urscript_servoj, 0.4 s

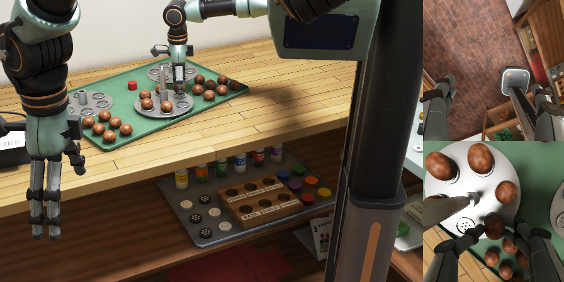R joints -6 46 86 46 -81 77, 384 -509 914, 0 0 -100, 17 -98 0, 29, tips 0 -23 146, 12 24 147, -12 22 146. L joints -33 138 119 116 -38 121, 418 366 1153, 0 0 -100, 0 -100 0, 126, tips 0 75 145, 12 -74 147, -12 -74 147. Torso joints 894. Base. Camera 143 951 1620, 8 -85 -52, -100 -9 -1
servoj([-0.1080, 0.8059, 1.4945, 0.8114, -1.4072, 1.3407]) # right
rq_move(196) # right
set_thumb([0.000, -0.023, 0.146]) # right
set_index([0.012, 0.024, 0.147]) # right
set_middle([-0.012, 0.022, 0.146]) # right
servoj([-0.5805, 2.4103, 2.0806, 2.0307, -0.6715, 2.1201]) # left
rq_move(0) # left
set_thumb([0.000, 0.075, 0.145]) # left
set_index([0.012, -0.074, 0.147]) # left
set_middle([-0.012, -0.074, 0.147]) # left
set_torso([0.894])
set_base([0.000, 0.000, 0.0000])

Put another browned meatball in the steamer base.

servoj([-0.0935, 0.7718, 1.4522, 0.7822, -1.3897, 1.3127]) # right
rq_move(193) # right
set_thumb([0.000, -0.025, 0.146]) # right
set_index([0.012, 0.025, 0.147]) # right
set_middle([-0.012, 0.024, 0.146]) # right
servoj([-0.5797, 2.4088, 2.0813, 2.0287, -0.6724, 2.1213]) # left
set_base([0.000, 0.000, 0.0003])
